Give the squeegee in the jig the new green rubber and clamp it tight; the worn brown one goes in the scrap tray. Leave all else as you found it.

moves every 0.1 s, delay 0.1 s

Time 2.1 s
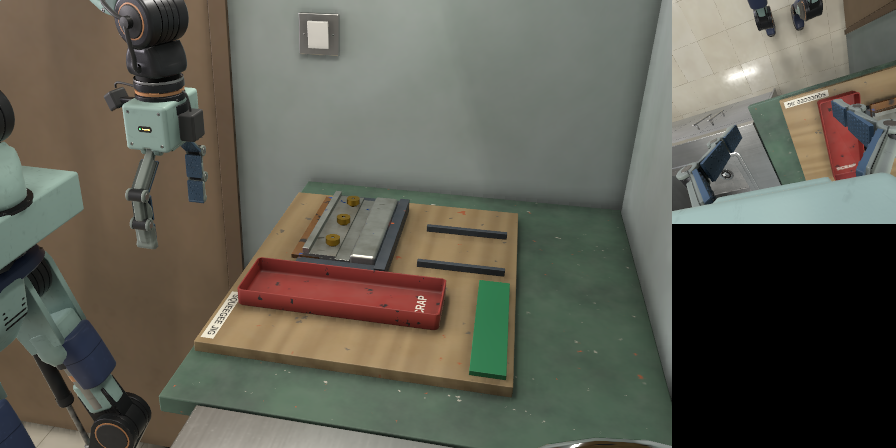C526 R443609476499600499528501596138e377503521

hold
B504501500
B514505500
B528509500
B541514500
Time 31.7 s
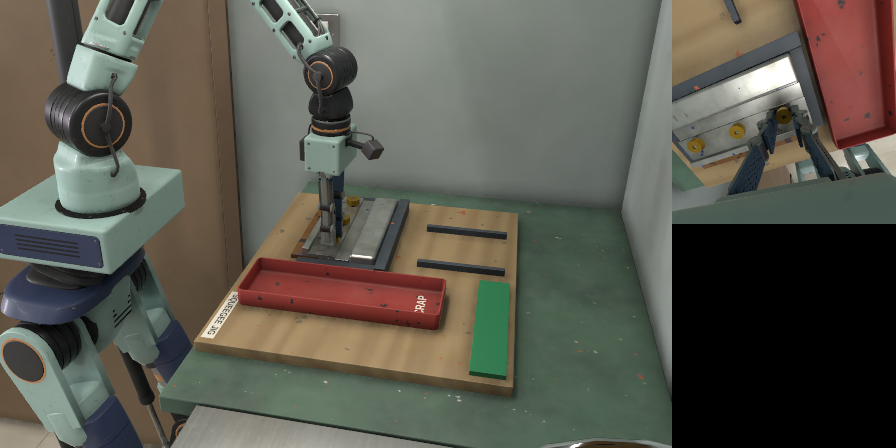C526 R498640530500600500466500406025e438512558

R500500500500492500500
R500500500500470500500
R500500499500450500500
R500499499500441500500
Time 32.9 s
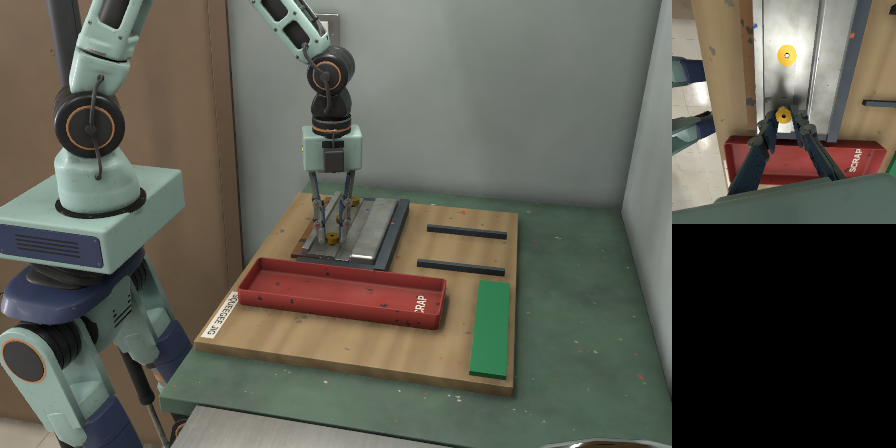C526 R498640530500600500598500518023e437508542

R500499500500441500500
R500499500500441500500
R499499500500440500500
R499499500500440499500
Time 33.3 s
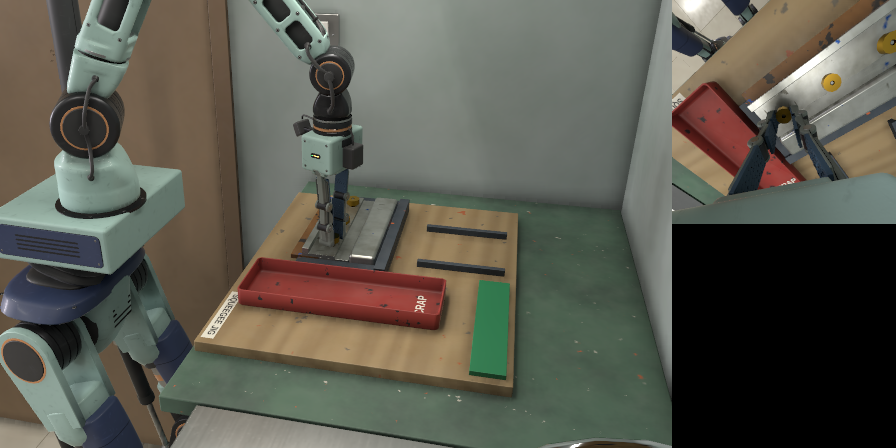C526 R499640530500600500547501588023e437507537

R499499500500441500500
R499499500500441500500e500500493
R499499500500441500500
R499499499500440500500
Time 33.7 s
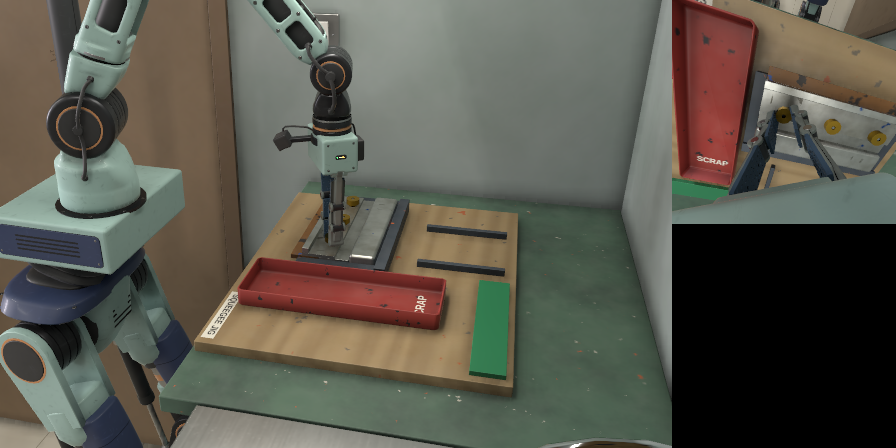C526 R499640530500600500460500592023e437507533

R499499499500441500500
R499499499500441500500
R499499499500440500500
R499499499500441500500
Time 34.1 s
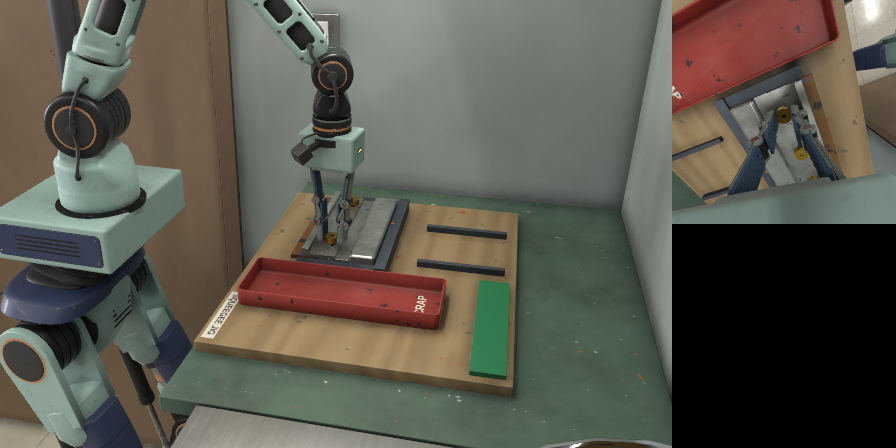C526 R499640530500600500403500526023e437507529

R500499499500441499500
R500499499500441499500
R500499499500440499500
R500499499500441499500
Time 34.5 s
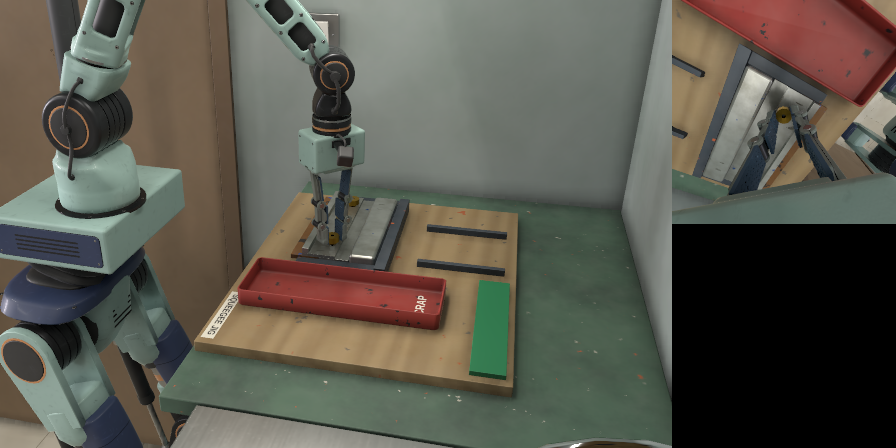C526 R498640530500600500420500440023e437507524

R500498499500441499500e498501491
R500497499500441499500
R500496499500448500500e498502484
R500495500501471500500e498502485
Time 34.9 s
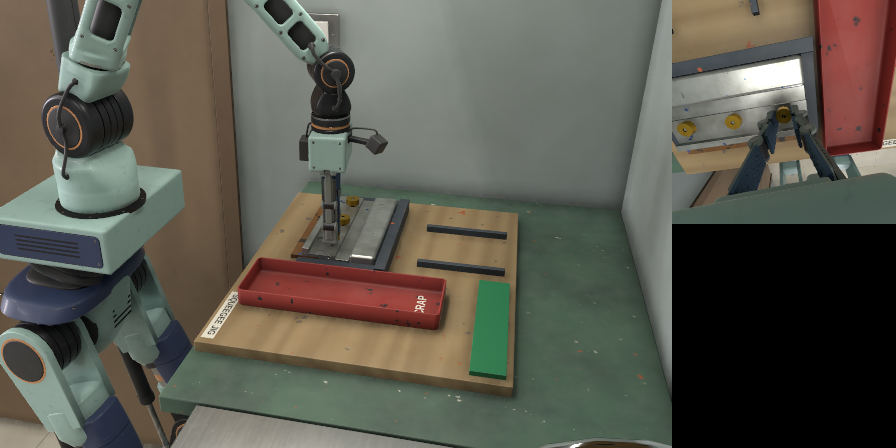C526 R498639530500600499495499400023e436508519

R500494500501491500500e496500492
R500494501500499500500e496499497
R500494501e497499498
hold
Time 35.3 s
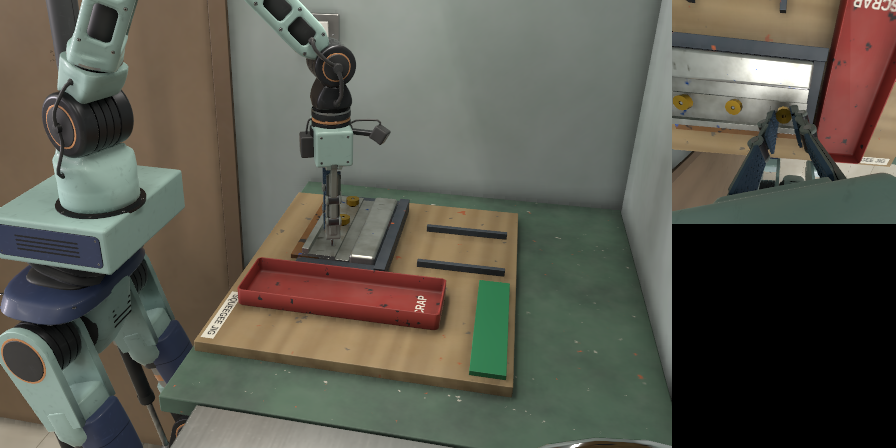C526 R498636530500600500512500401023e434508515

hold
hold
R510500496500517500500
R519500492500536500500
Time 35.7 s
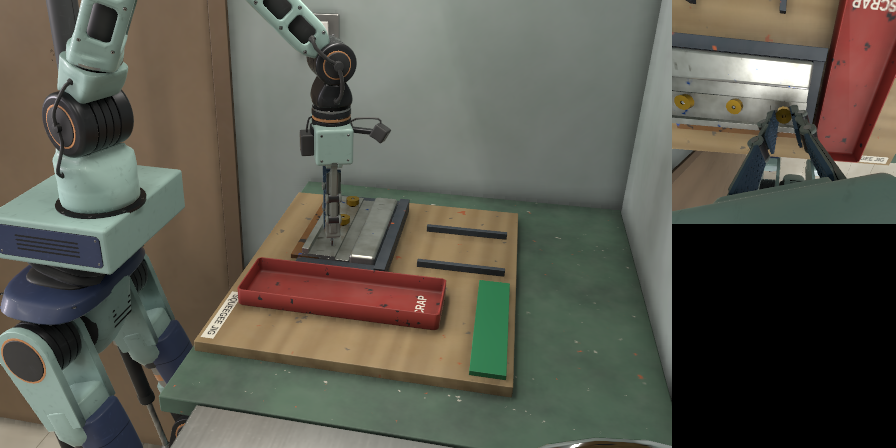C526 R499636530500600500508500400023e434508515

R525500489500547501500
R527500488500551500500
R529500487499553500500
R529500487499554500500
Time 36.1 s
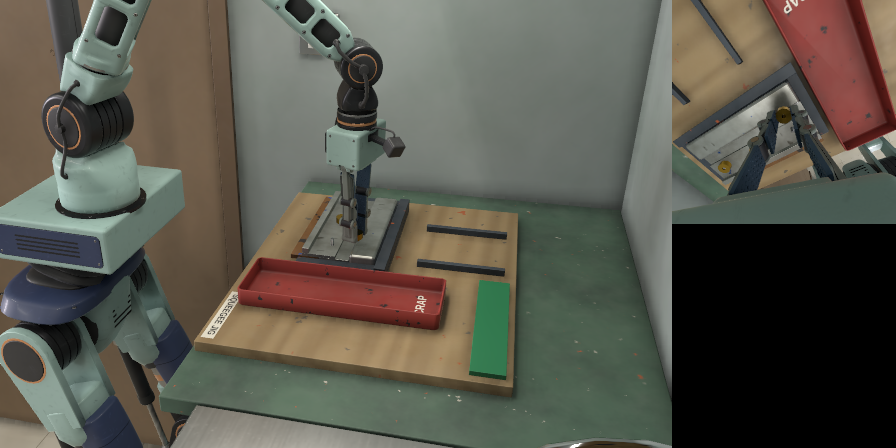C526 R510636524500600500440500420023e441511515

R528500488500554500500
R528500488500554499500
R528500488500554500500
R527502489500555500500
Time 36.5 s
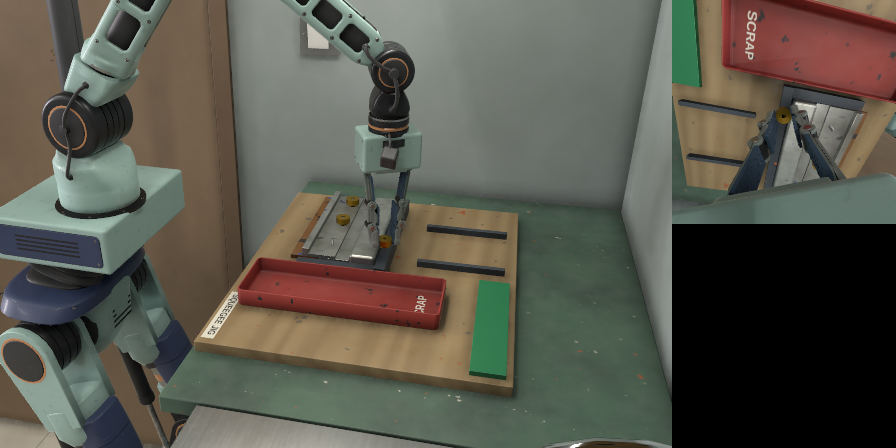C526 R522636519500600500401500488023e449515517

R521509491499555500500
R515515493499554500500
R508521496500553500500
R503524498500548500500
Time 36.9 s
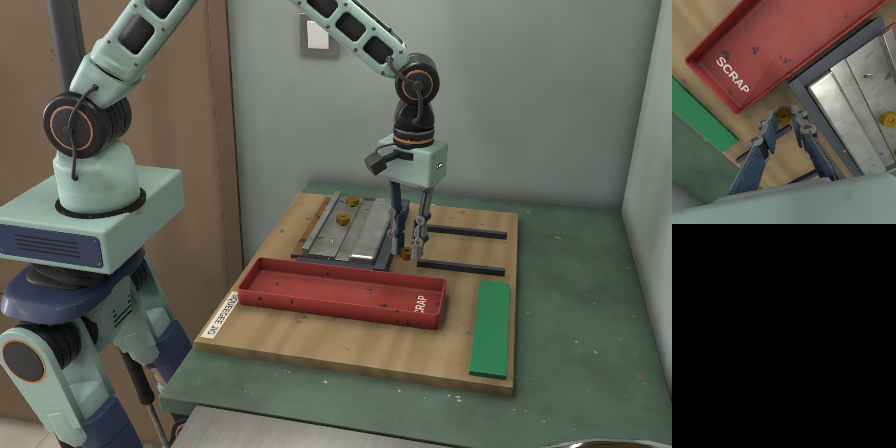C526 R530640515500600500424500565023e457521521

R500520499499533500500
R500513500499515499500
R500506500500505499500
R499502500
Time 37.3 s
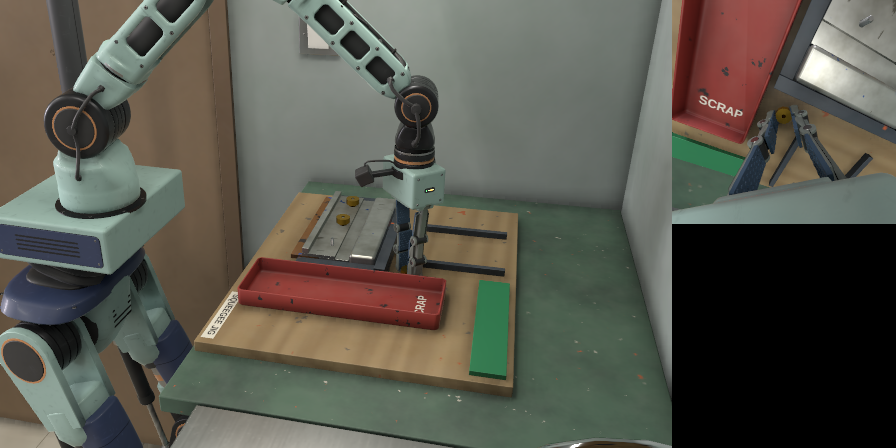C526 R531648515500600499456501590023e462524525

hold
hold
R500500500500500501511
hold
hold
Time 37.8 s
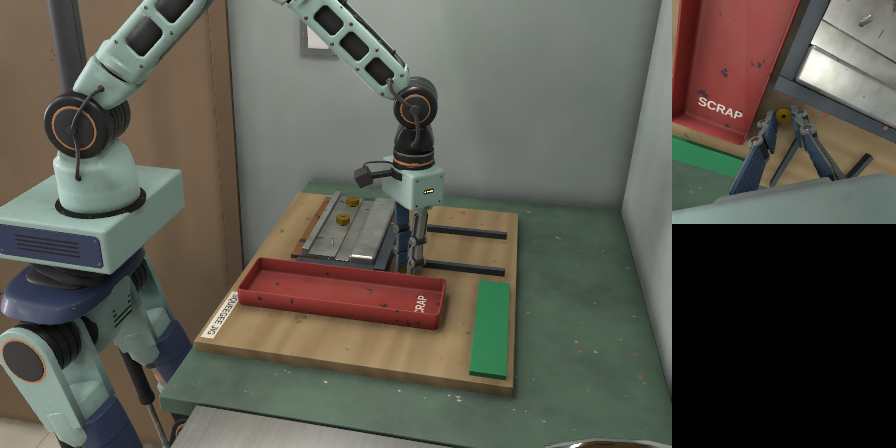C526 R530648515500600500457500590023e462524524

hold
R500495501500509500500
R500486501500525500500
R499479501500538500500
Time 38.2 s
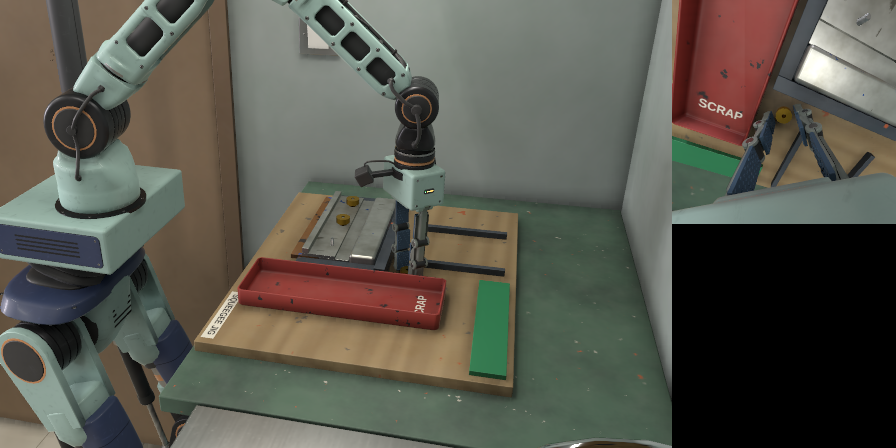C526 R531648515500600500462500592034e462524525

R498476503500547500500
R495480507500551500500
R491485512500551500500
R487491516500552501500
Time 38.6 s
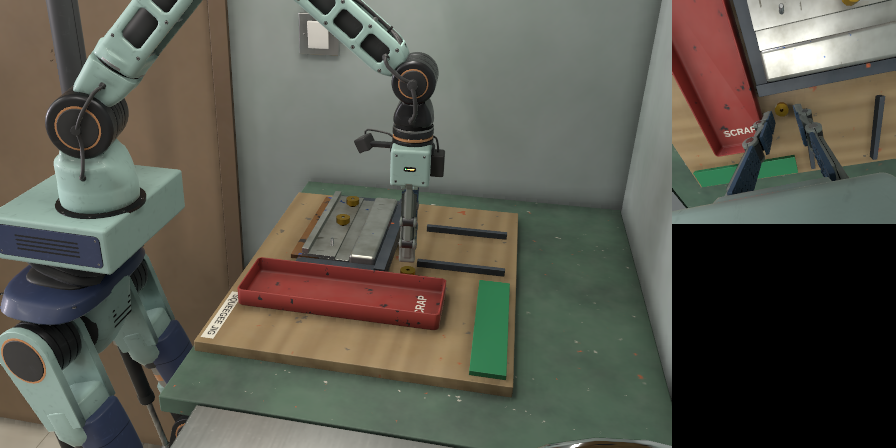C526 R529638516500600500526500596034e458520531

R484496520501553501500
R482499523500553500500
R481500523500552500500
R481500524500552501500e486495525
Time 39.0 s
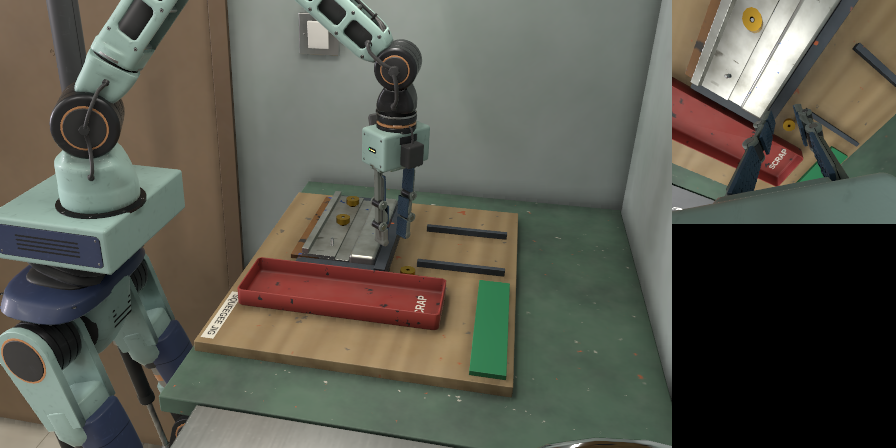C526 R523636525500600500587500549034e452516541

R482500523500553501500
R482500524500552501500
R481500523501552500500
R481500523501553500500
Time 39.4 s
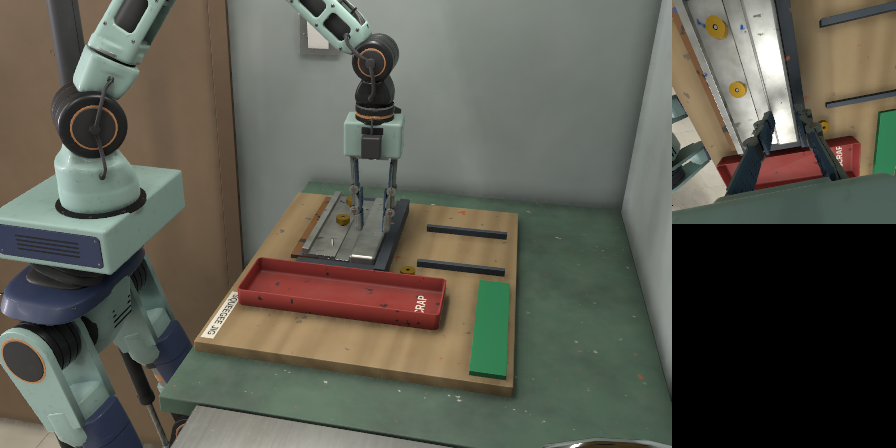C526 R515636535500600500596500473034e446514551

R482500523500552501500
R482501523500550501500
R483501521500547501500
R487502516500541501500
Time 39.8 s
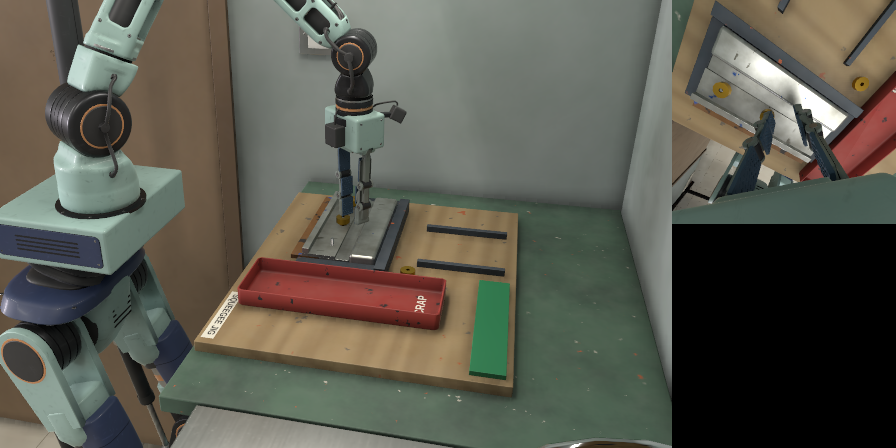C526 R507636546500600500550500413034e438512559

R493506509500532501500
R497509504500525500500e501508518
R499511501500522500500e502512524
R500509501500516500500e503512521
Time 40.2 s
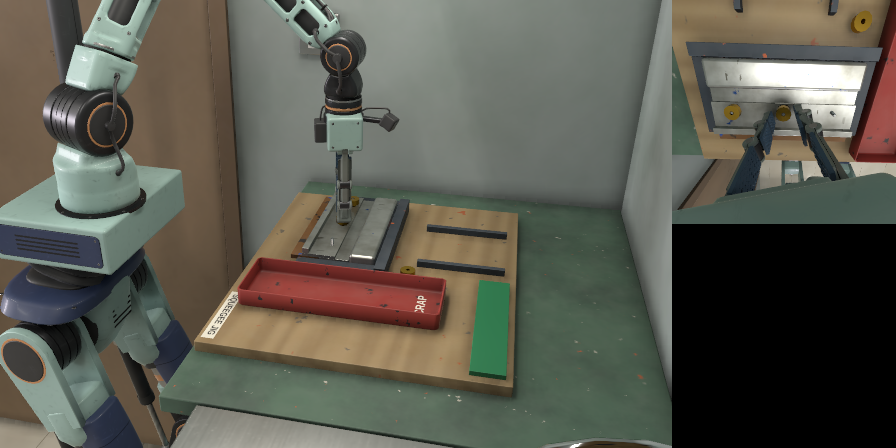C526 R504638550500600500501500400034e436514566

R500504500500507500500e502507511
hold
R500500499
hold
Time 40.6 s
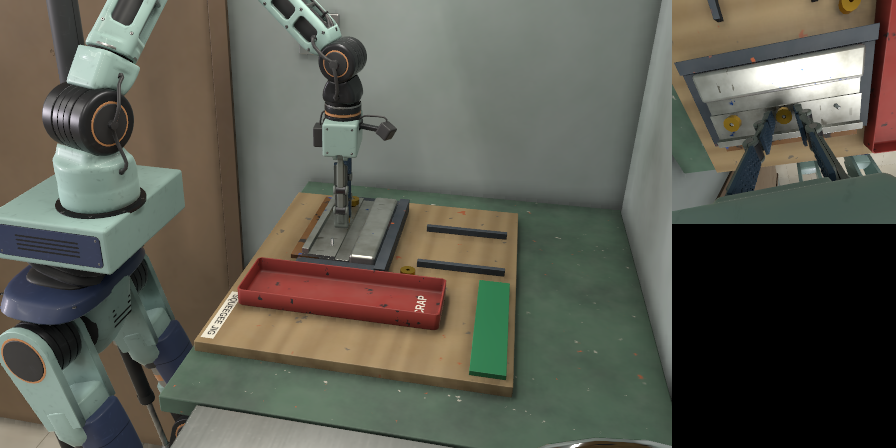C526 R503640551500600500486500401034e437517572

R500500500500500500481
hold
R500500500
hold
hold
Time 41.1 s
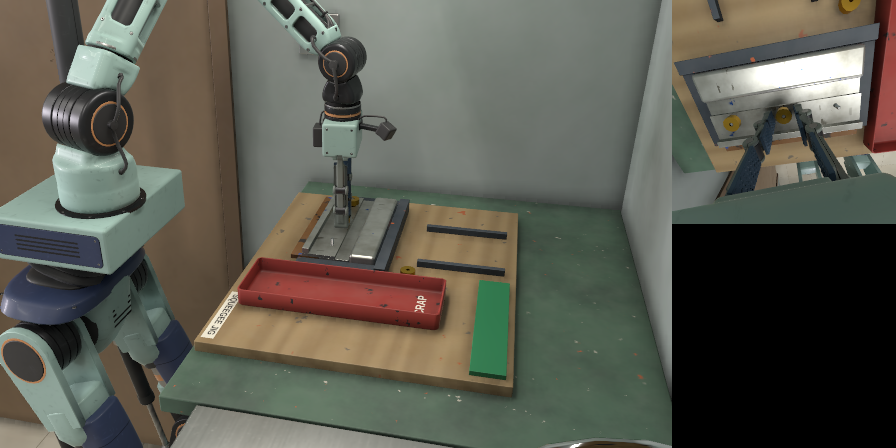C526 R503640551500600500486500401034e437517572

hold
hold
hold
hold
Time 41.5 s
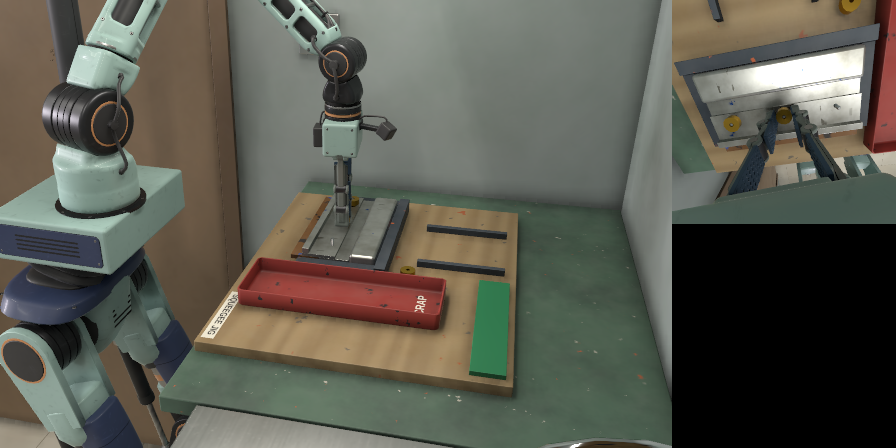C526 R503640551500600500486500401025e437517572

hold
R500500500500487500500
R500500500500463500500
R500500500500445500500
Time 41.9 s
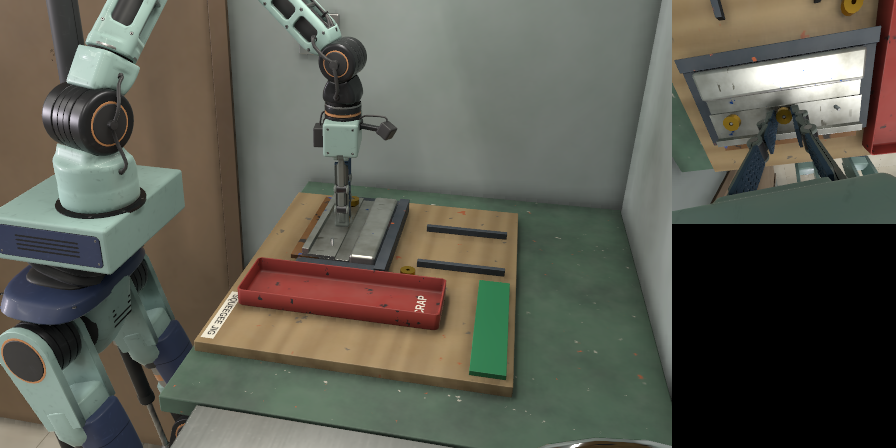C526 R503640551500600500493500400025e437517571

R500500500501441500500
R500500500501441500500
R499500500500441500500
R499500500500440500500
